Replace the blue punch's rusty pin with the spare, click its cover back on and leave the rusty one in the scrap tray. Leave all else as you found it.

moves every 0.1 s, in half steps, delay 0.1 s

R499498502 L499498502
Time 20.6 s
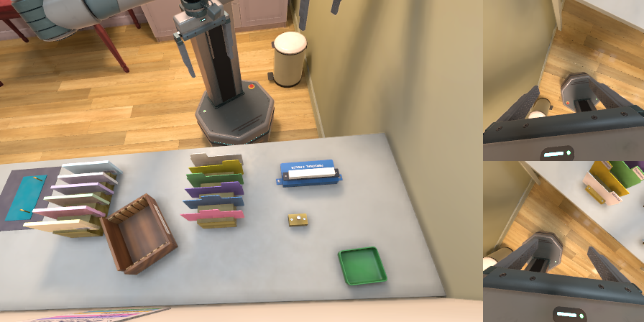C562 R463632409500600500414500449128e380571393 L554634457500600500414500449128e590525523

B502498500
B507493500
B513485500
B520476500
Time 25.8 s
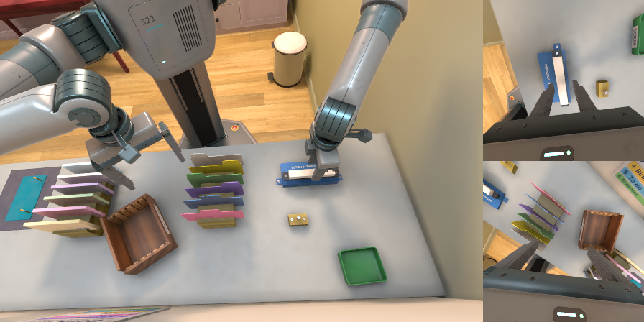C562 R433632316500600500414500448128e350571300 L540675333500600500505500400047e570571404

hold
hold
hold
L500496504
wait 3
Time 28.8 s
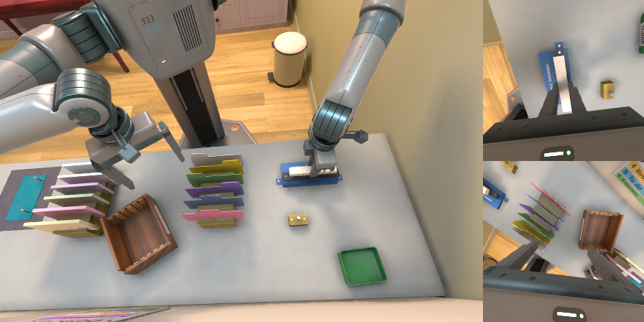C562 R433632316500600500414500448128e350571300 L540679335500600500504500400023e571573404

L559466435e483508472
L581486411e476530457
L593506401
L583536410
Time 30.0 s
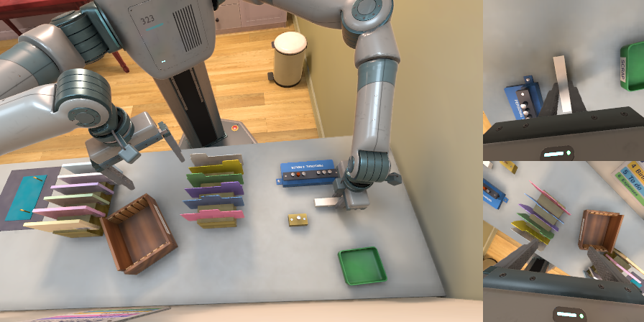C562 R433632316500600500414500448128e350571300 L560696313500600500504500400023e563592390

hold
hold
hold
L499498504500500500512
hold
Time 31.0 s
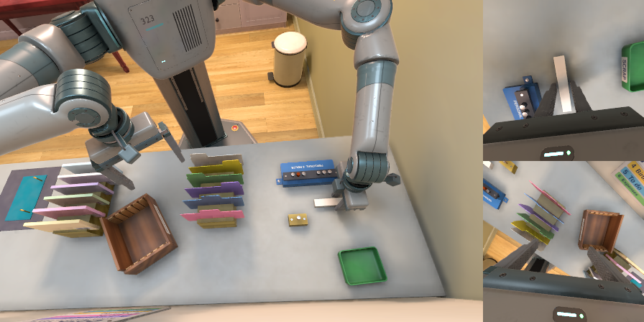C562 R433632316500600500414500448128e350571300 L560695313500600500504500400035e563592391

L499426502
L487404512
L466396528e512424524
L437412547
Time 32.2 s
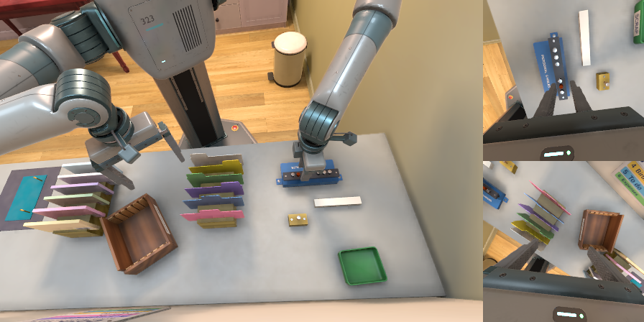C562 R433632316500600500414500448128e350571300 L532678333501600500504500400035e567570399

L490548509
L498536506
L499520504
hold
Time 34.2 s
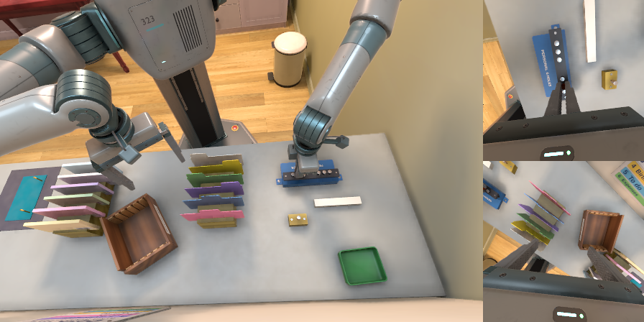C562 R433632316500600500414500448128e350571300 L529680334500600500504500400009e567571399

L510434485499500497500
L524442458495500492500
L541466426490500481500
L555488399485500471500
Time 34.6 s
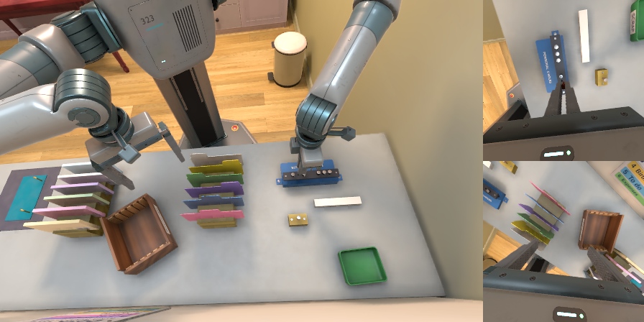C562 R433632316500600500414500448128e350571300 L532671331502600499504499400009e565566399

L565506379481500465500e441510429
L570512372480500462500e445530430
L571514369480500462500e448548433
L573514369479500464500e445558430
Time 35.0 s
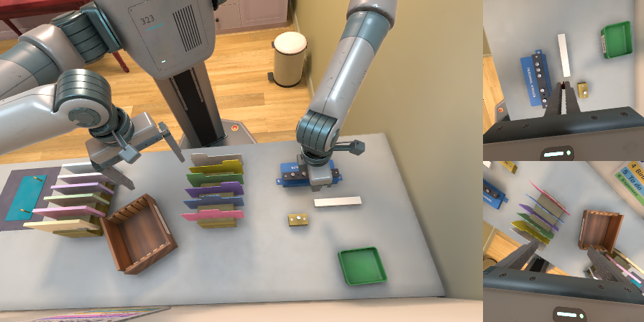C562 R433632316500600500414500448128e350571300 L540671315517598492503491400009e559567391

L573516369479500464500e437558429
L573516369479500464500e436568433
L571514369478500462500e431580433
L572516371480500462500
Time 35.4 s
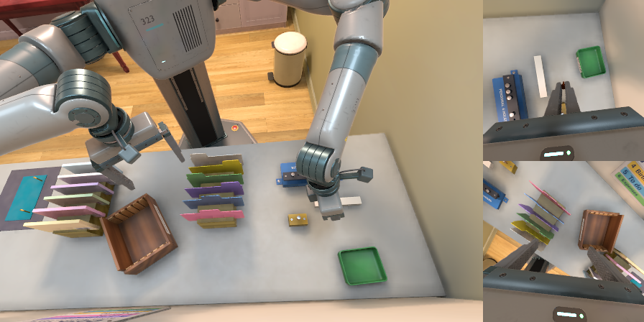C562 R433632316500600500414500448128e350571300 L551673294534592483501481402009e550575380

L569516374478500462500
L561522390480500467500
L548534413484500475500e421606455
L532548444489500483500
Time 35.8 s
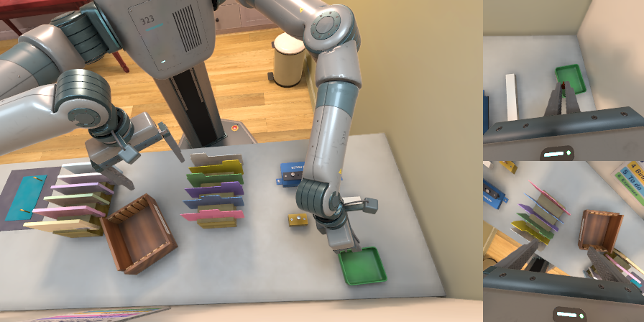C562 R433632316500600500414500448128e350571300 L563677272553581473496471404009e535592368

L520562471
L511564489
L504558500
L501540503
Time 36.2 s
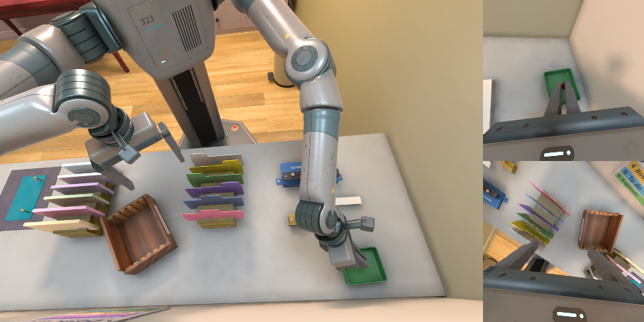C562 R433632316500600500414500448128e350571300 L566686266557577471495468405009e529605366

L500522504
hold
hold
hold
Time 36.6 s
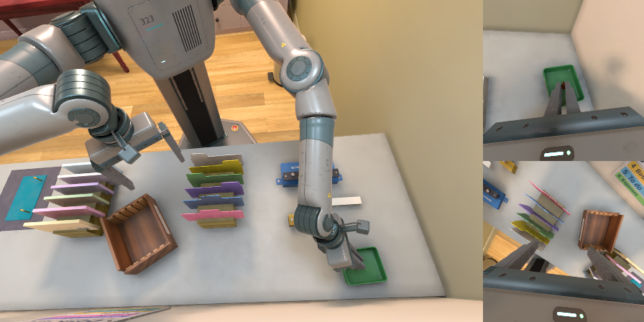C562 R433632316500600500414500448128e350571300 L566690266557577471494468405009e528607366

L500498504
hold
hold
L499498504500500500517
hold
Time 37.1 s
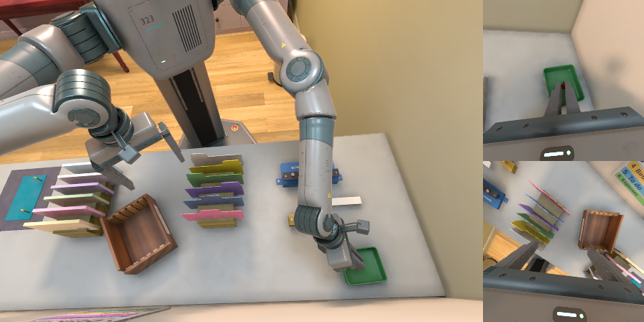C562 R433632316500600500414500448128e350571300 L566690266557577471495468405009e528607366

hold
hold
L500490506
L497478507
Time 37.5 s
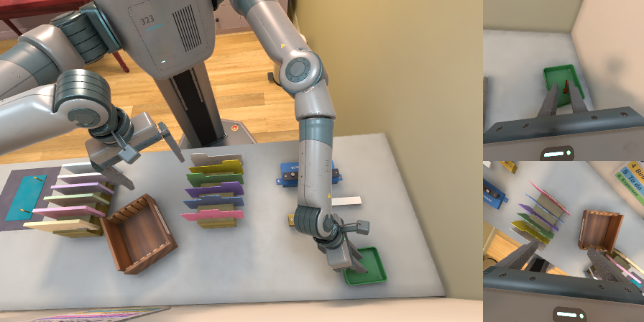C562 R433632316500600500414500448128e350571300 L566690266557577471495468405026e527607366

L494458511
L486434514
L471428525502500505500e533434510
L455438539508502518500e539430515
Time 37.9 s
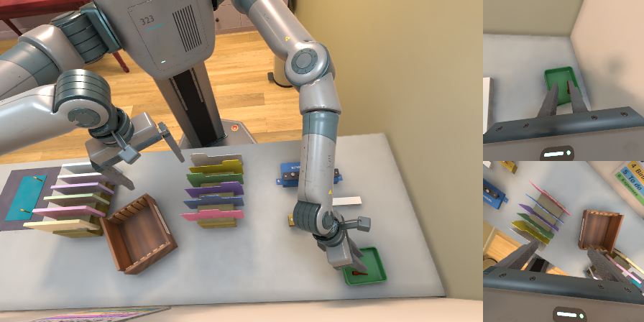C562 R433632316500600500414500448128e350571300 L564683267557577471495468405026e532600367

L438460556515502529500
L423480569520502538500
L413492576522500543500
L408498580524500545500
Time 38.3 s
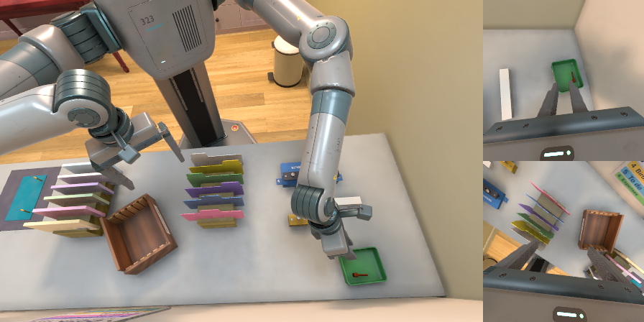C562 R433632316500600500414500448128e350571300 L555678274545586476498474403026e538592370

L405498582524500545500e536488524
L405496582524500545500
L408496580524500545500
L408498579524500545500
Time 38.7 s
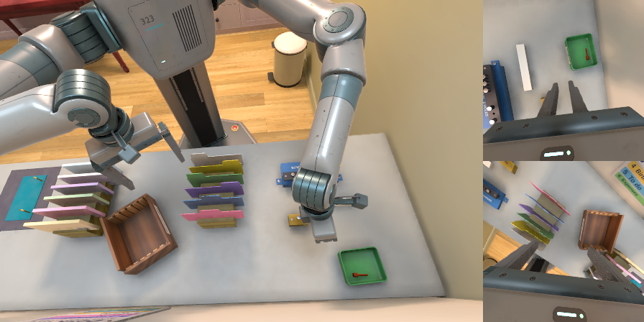C562 R433632316500600500414500448128e350571300 L541678286524596487502486401026e545589375

L419506572521502540500
L436516557518502532500
L455532541511500521500
L474546524e497536497
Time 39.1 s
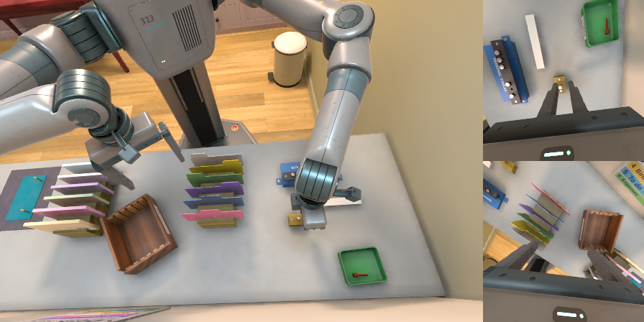C562 R433632316500600500414500448128e350571300 L528680297503600498503498400026e550592378

L486552514504500506500e493534497
L495548507e486530491
L499534504
L500520504
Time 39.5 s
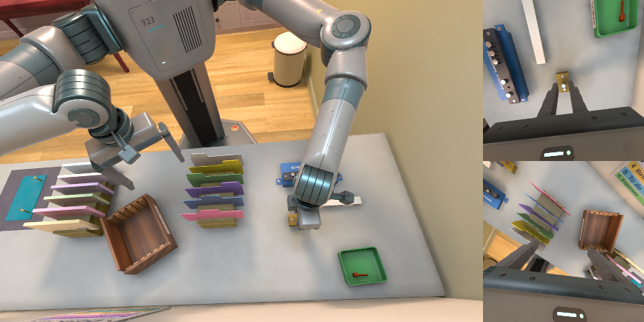C562 R433632316500600500414500448128e350571300 L526687298500600500504500400026e550595378

L500510504
hold
hold
hold
L501498503500500500474
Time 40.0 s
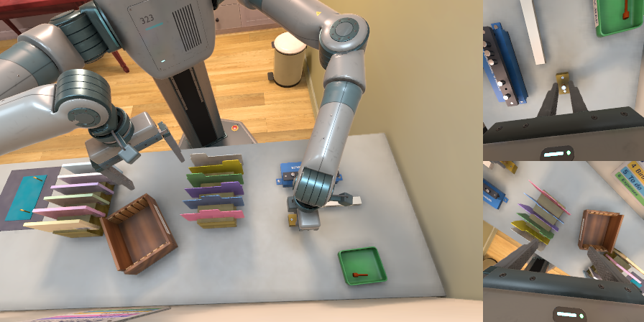C562 R433632316500600500414500448128e350571300 L527689299500600500504500400026e549597378

hold
hold
hold
L499496504
L499488504
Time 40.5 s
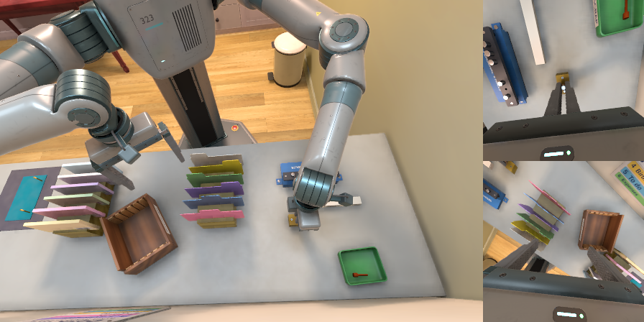C562 R433632316500600500414500448128e350571300 L527689299500600500504500400009e549597378

L499474504
L501456503
L501440503
L502424507
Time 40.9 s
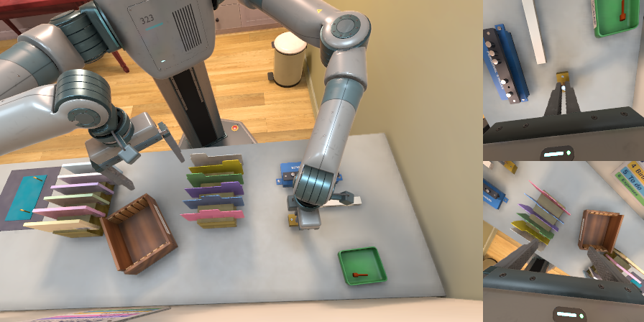C562 R433632316500600500414500448128e350571300 L526685299500600500503500400009e549595378

L502414518
L504426551e538446536
L508446586e561450559
L511470618
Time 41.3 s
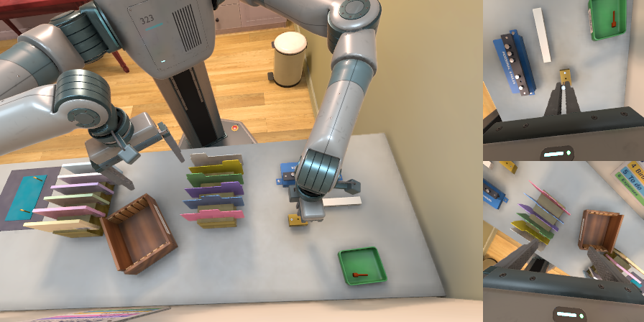C562 R433632316500600500414500448128e350571300 L527673302501600500503500400009e552588380

L512484631
L512494633
L511500628
L508510608
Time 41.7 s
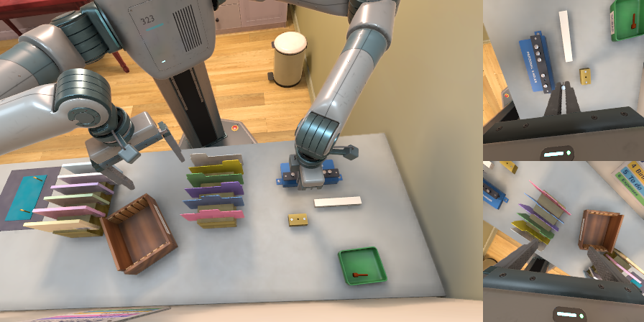C562 R433632316500600500414500448128e350571300 L529671324501600499504499400009e568581397

L506522581
L502530550
L502532524
L500522511
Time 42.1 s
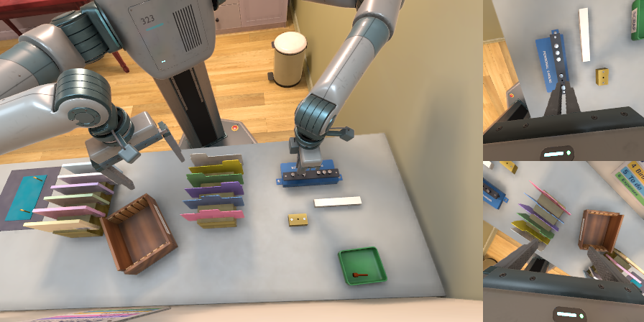C562 R433632316500600500414500448128e350571300 L530674334500600500504500400009e572582403

L500512504
hold
hold
hold
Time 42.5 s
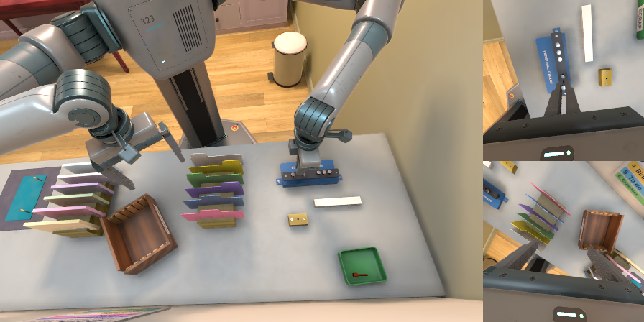C562 R433632316500600500414500448128e350571300 L530676334500600500504500400009e573584404

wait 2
L499500502
L499504502e496498494
L499508502
L499510502
L499512502
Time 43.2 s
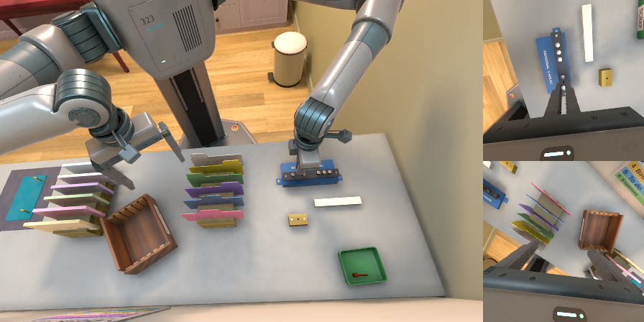C562 R433632316500600500414500448128e350571300 L530677334500600500504500400009e572584403

L499512502
L499514502
L499514502
L499514502
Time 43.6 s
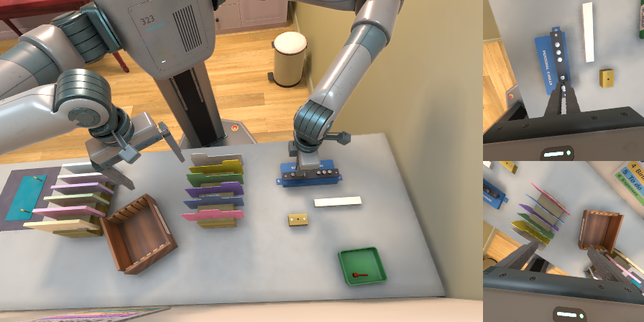C562 R433632316500600500414500448128e350571300 L530679334500600500504500400009e572585403

L499514502
L499512502
L499512502
L501512503498500499500
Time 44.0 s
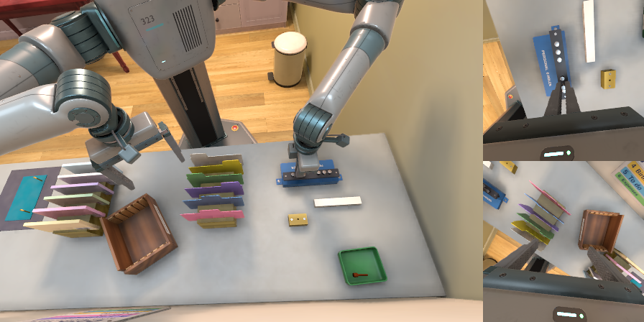C562 R433632316500600500414500448128e350571300 L530682334500600500504500400009e572587403

L501514503
L501514503
L499514502
L499512502
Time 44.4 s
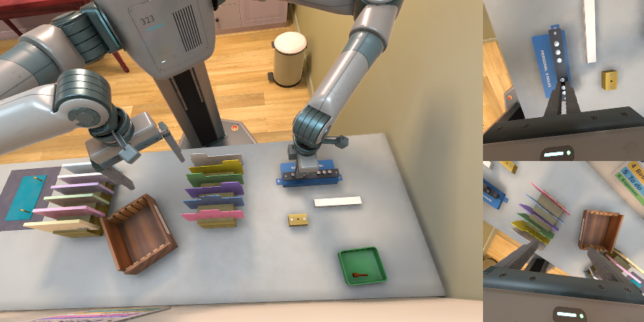C562 R433632316500600500414500448128e350571300 L530684334500600500503500400009e572588403

L499512502
hold
hold
hold
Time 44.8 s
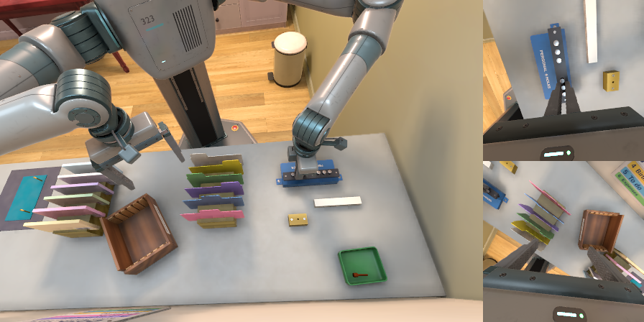C562 R433632316500600500414500448128e350571300 L530686334500600500504500400009e572589402

L499502502
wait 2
L499502502500500500534
hold
L500500504
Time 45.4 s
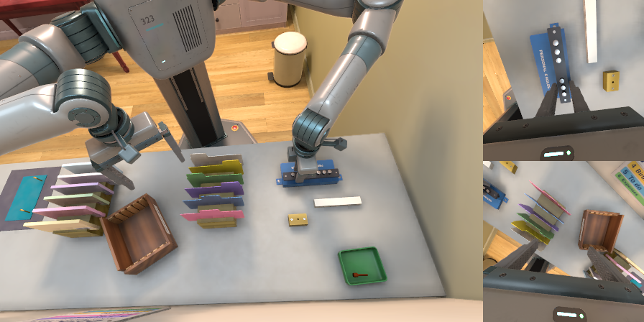C562 R433632316500600500414500448128e350571300 L530686334500600500504500400043e572590402

hold
L500490504
L499478502
L505464498
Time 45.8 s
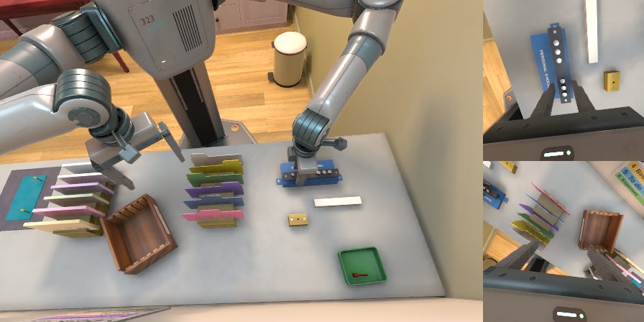C562 R433632316500600500414500448128e350571300 L530686334500600500504500400043e572589402

L517456489
L540460474
L569472453e496494494
L594486437e489506483
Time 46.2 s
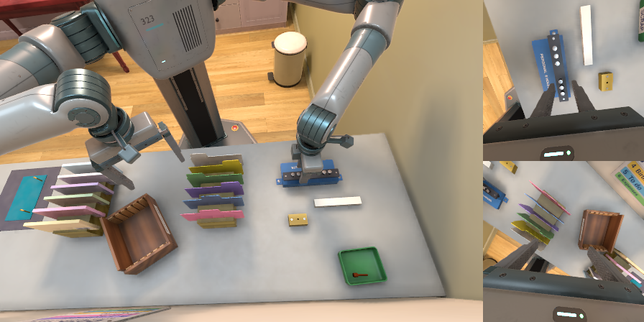C562 R433632316500600500414500448128e350571300 L535680331500600500504500400043e572587403

L609494428e484514475
L612502425e478520468
L607506427
L589522440
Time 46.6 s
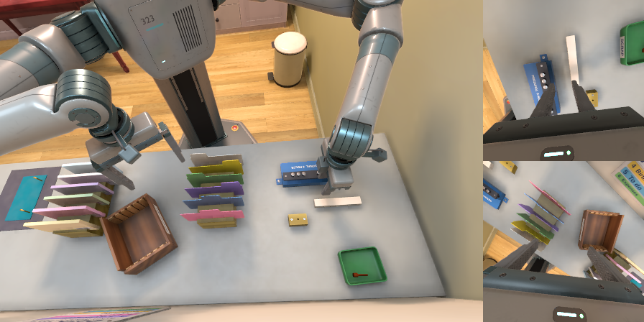C562 R433632316500600500414500448128e350571300 L552680319500600500504500400043e570589399

L563546458
L539558476
L519558490
L507542498
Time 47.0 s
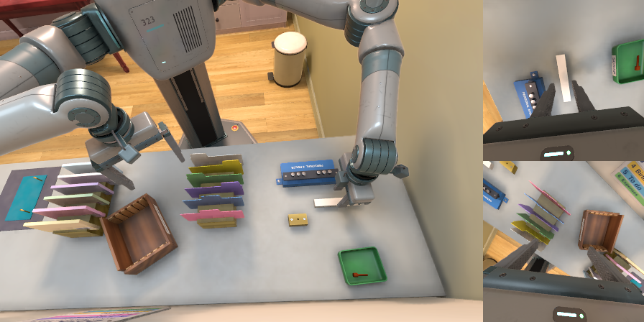C562 R433632316500600500414500448128e350571300 L560687313500600500504500400043e567595395

hold
hold
hold
hold
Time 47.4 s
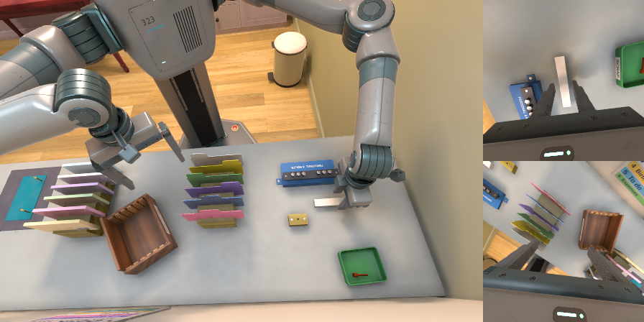C562 R433632316500600500414500448128e350571300 L560690313500600500504500400043e566597395

hold
L499506502
L499512502
L497524501
L497530501
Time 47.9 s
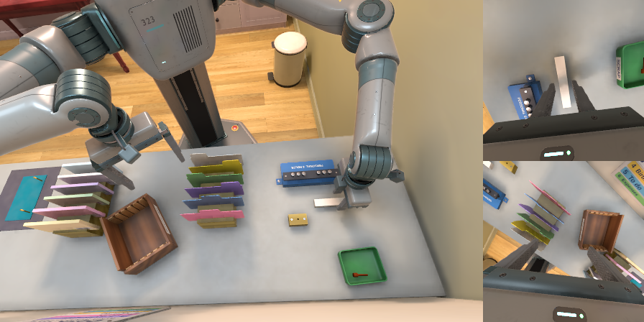C562 R433632316500600500414500448128e350571300 L560692313500600500504500400043e566598395

L499532502
L499526502
Le491510490
hold
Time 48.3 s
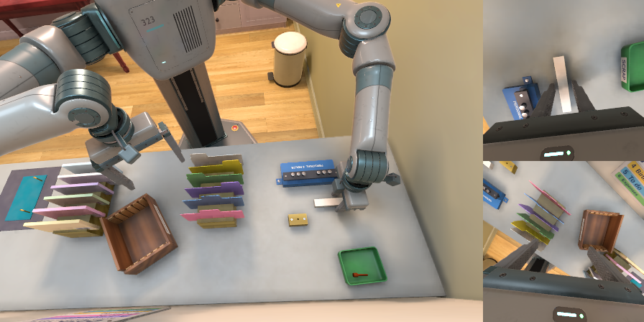C562 R433632316500600500414500448128e350571300 L560697313500600500504500400043e565601394

hold
hold
hold
L501500503501500503460
L501498503501500503460
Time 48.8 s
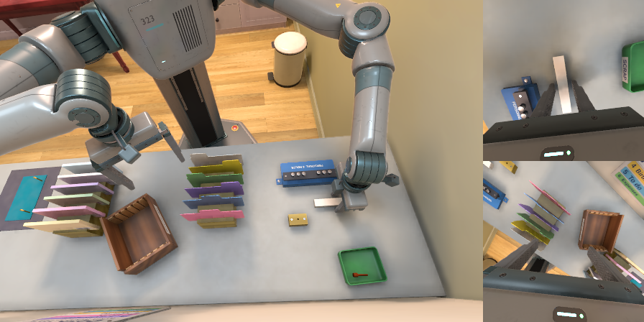C562 R433632316500600500414500448128e350571300 L560697313500600500503500400043e565601394

L499498502500500500460
L499498502500500500490
L499496502500500500490
L499488504500500500490
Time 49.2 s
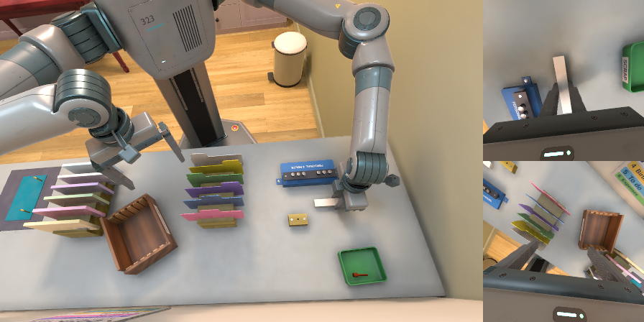C562 R433632316500600500414500448128e350571300 L560697313500600500503500400023e565601393

L499474504
L501446503
L499420504
L491396512e514440514
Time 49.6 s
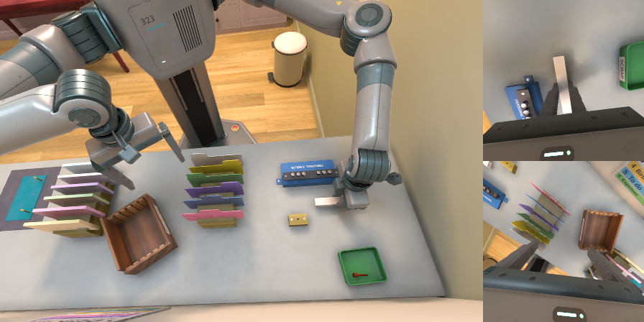C562 R433632316500600500414500448128e350571300 L560691313500600500503500400023e566598394

L479388526e519430524
L457408550e526434538
L436438574e531450544
L420468592e533468549
